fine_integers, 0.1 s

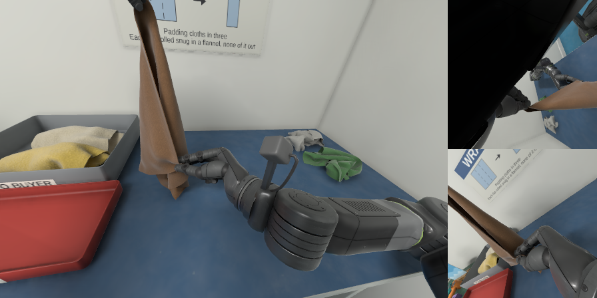R 541 10 922, 33 92 -21, 94 -33 0, 0, tips 14 38 125, 25 47 125, 6 49 126, -10 40 63, -21 39 57. L 569 49 1177, 37 -62 -69, 86 51 0, 0, tips 15 -48 124, 25 -48 125, 6 -51 127, -10 -43 56, -22 -42 51. Base. Head -10 12. Camera 286 -17 1130, 81 -17 -55, -16 -98 7
54122,1044,92247,-16327,-11595,-13252,0,1373,3836,12487,2458,4674,12457,635,4903,12554,-972,4011,6336,-2095,3935,5710,56918,4896,117695,11827,20818,-5052,0,1492,-4778,12425,2541,-4844,12517,618,-5085,12663,-968,-4313,5571,-2185,-4151,5092,0,0,0,-1754,2081

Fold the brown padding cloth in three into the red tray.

54110,1060,92211,-16330,-11600,-13245,0,2017,7545,10608,1784,3138,11647,371,3129,11487,-975,4018,6125,-2041,4036,5498,56902,4920,117714,11843,20805,-5046,0,1999,-8295,10517,1745,-3022,11609,408,-3177,11480,-978,-4336,5554,-2150,-4151,5092,3,-9,-5,-1757,2083
